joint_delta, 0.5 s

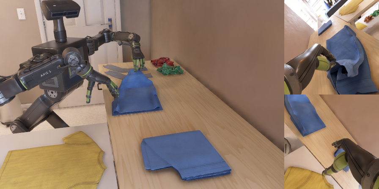R joints 88 80 -65 115 107 -75 -12, 401 -289 985, 1 -1 -100, 65 76 0, 96, tips 15 -12 123, 21 106 124, 4 106 125, -13 107 122, -28 104 102. L joints 85 98 -81 123 122 -58 -42, 337 310 913, 6 -12 -99, -50 85 -14, 0, tips 16 -39 124, 23 -52 126, 8 -50 126, -13 -47 122, -28 -49 109. Torso joints 309. Base. Camera 877 -1128 1423, -30 86 -41, 95 32 -2

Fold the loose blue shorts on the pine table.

Rt500500500i500500500m500500499r500500500l501500500 L489539474492533512426501t504464480i496520490m496512494l500500500 B500500500
